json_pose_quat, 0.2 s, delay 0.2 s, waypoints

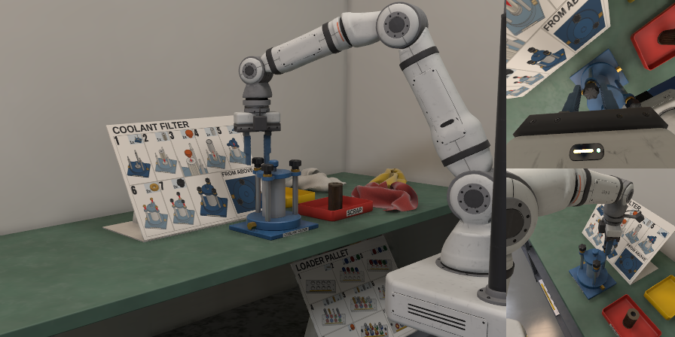R 559 185 169, -1 1 -100, -51 -86 0, 36. Camera -603 1277 401, 72 -67 -16, -68 -73 -1
{"arm": {"position": [0.559, 0.185, 0.169], "rotation": [0.001, -0.964, 0.265, 0.005], "gripper": 0.036}}

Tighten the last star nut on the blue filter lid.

{"arm": {"position": [0.558, 0.185, 0.169], "rotation": [0.005, -0.971, 0.239, 0.004], "gripper": 0.020}}
